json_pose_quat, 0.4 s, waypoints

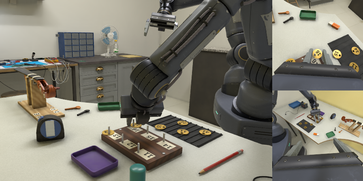R 438 -34 283, 4 77 -63, 99 5 13, 110. L 449 355 34, 27 -64 -72, -92 -38 0, 34. Camera 313 990 300, 21 -95 -25, -98 -22 2
{"right": {"position": [0.438, -0.034, 0.283], "rotation": [0.269, -0.601, -0.674, -0.334], "gripper": 0.110}, "left": {"position": [0.449, 0.355, 0.034], "rotation": [0.205, 0.771, -0.517, 0.310], "gripper": 0.034}}

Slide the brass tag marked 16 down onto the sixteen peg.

{"right": {"rotation": [0.269, -0.601, -0.674, -0.335]}, "left": {"gripper": 0.049}}
